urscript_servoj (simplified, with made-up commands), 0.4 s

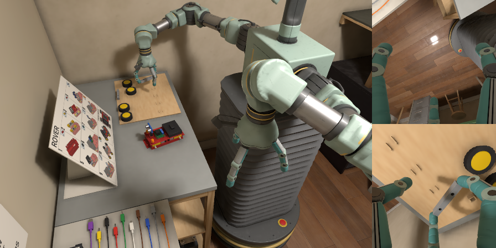R joints 97 70 -106 93 -115 95 -117, 460 -465 78, 0 4 -100, 34 -94 -3, 86, tips 0 -49 146, 46 25 147, -46 25 147. L joints 134 72 -101 120 -117 141 -93, 332 368 313, 0 0 -100, 0 -100 0, 142, tips 0 82 147, 71 -41 147, -71 -41 147. Torso joints 326. Base. Camera 596 734 825, -20 -72 -67, -96 29 -2
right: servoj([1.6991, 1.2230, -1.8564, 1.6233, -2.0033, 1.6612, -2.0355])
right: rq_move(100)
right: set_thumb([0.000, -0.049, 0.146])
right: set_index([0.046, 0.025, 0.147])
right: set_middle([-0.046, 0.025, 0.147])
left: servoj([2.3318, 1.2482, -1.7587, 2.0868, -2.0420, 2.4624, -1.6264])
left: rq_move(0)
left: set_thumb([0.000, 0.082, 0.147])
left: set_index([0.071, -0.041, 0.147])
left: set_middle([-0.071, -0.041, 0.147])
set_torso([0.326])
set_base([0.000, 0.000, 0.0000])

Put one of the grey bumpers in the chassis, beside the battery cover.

right: servoj([1.7560, 1.1391, -1.8956, 1.9727, -2.0309, 1.6599, -2.0612])
right: rq_move(127)
right: set_index([0.031, 0.022, 0.145])
right: set_middle([-0.031, 0.023, 0.146])
left: servoj([2.3345, 1.2471, -1.7590, 2.0848, -2.0424, 2.4654, -1.6290])
set_torso([0.324])
